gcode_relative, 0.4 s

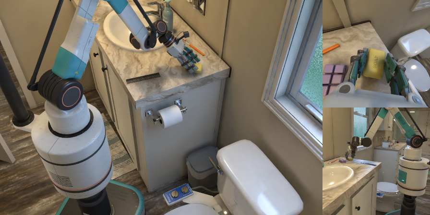R 573 -375 545, 8 -70 -71, -99 -11 0, 54. Camera -706 -687 1604, 65 25 -72, 33 -94 -3

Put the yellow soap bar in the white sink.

G91 G1 X7.2 Y3.5 Z9.3 A-3.3 B-0.1 C0.3 S44.4
